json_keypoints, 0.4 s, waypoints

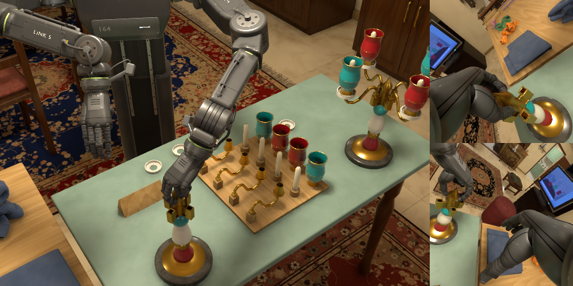R 576 -26 368, 0 0 -100, 100 0 0, 81, tips 13 -10 103, 18 89 104, 3 90 105, -11 90 102, -24 88 86. L 672 130 272, 0 1 -100, -61 79 1, 24, tips 14 -22 104, 20 -60 106, 5 -58 105, -8 -34 50, -18 -33 45. Base. Camera 1412 151 1090, -74 6 -67, 9 100 -1
{"right": {"points": [576.0, -26.0, 487.9, 525.4, -26.1, 368.1, 626.0, -26.2, 367.8], "thumb": [12.5, -10.4, 103.3], "index": [17.7, 89.0, 104.3], "middle": [3.3, 89.6, 105.3], "ring": [-10.5, 89.9, 102.2], "little": [-23.7, 87.8, 85.8]}, "left": {"points": [672.4, 128.2, 391.9, 658.8, 147.0, 272.1, 685.8, 112.0, 271.7], "thumb": [14.4, -22.0, 104.4], "index": [20.2, -59.9, 105.5], "middle": [4.7, -57.7, 104.8], "ring": [-7.9, -33.7, 49.7], "little": [-17.5, -32.7, 45.2]}, "base": [0.0, 0.0, 0.000]}

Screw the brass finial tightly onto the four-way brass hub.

{"right": {"points": [575.0, -25.4, 488.4, 524.4, -25.7, 368.6, 625.0, -25.7, 368.3]}, "left": {"points": [670.9, 128.2, 392.6, 656.1, 129.9, 272.6, 685.3, 127.3, 272.6], "thumb": [13.8, -34.2, 101.4], "index": [19.5, -53.1, 104.1], "middle": [5.3, -52.8, 103.2], "ring": [-7.9, -33.6, 53.8], "little": [-17.7, -32.7, 48.2]}, "base": [0.0, -0.1, 0.000]}
